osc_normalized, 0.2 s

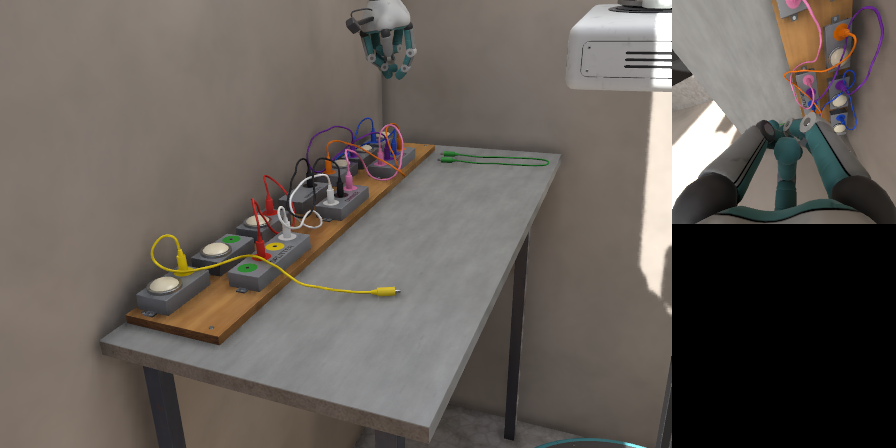R 544 -174 255, -8 -11 -99, 32 -94 8, 22, tips 0 20 117, -5 3 131, 8 12 146, 15 -17 86, -14 -5 147. Base. Camera 78 1074 473, 41 -83 -38, -91 -42 -5

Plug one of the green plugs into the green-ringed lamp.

[-0.120, -0.212, -0.128, 0.280, -0.085, -0.253, 0.73, 0.000, 0.000, 0.000, 0.000, 0.000, 0.000, 0.000, 0.000, 0.000, 0.000, 0.000, 0.000, 0.000, 0.000, 0.000, 0.000, 0.000, 0.000]
